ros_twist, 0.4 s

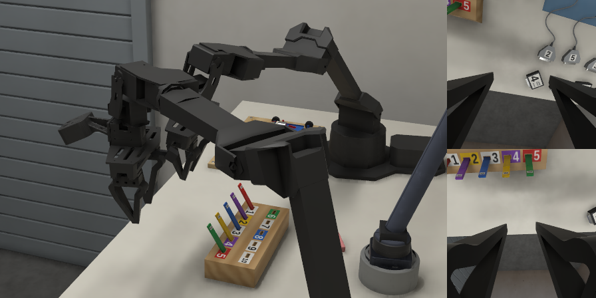R 355 -4 179, 18 -4 -98, 16 99 -1, 34. L 391 158 191, -1 5 -100, 1 100 5, 66. Camera 99 1111 744, 15 -89 -42, -99 -17 0

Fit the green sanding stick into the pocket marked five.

right_twist: {linear: {x: 0.010, y: -0.005, z: 0.008}, angular: {x: 0.00, y: 0.00, z: -0.01}}
right_gripper: {position: 0.034}
left_twist: {linear: {x: 0.000, y: 0.000, z: 0.000}, angular: {x: 0.00, y: 0.00, z: 0.00}}
left_gripper: {position: 0.066}
